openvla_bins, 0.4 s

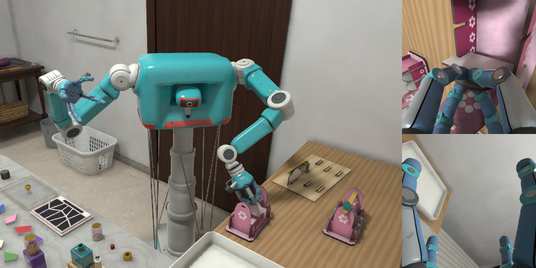R -380 -111 1091, 75 37 -55, -58 -3 -81, 126, tips 0 -73 123, 72 0 123, 0 72 123, -72 0 123. L 203 261 1283, 49 87 7, -87 49 -5, 2, tips 0 7 121, 8 0 122, 0 -8 122, -8 0 122. Base. Camera 853, 4 -91 -42

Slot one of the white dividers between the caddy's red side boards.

128 128 128 128 128 128 255 128 128 128 128 128 128 128 128 128 128 128 128 128 138 132 130 127 130 0 128 128 128 128 128 128 128 128 127 128 128 127 128 128 128
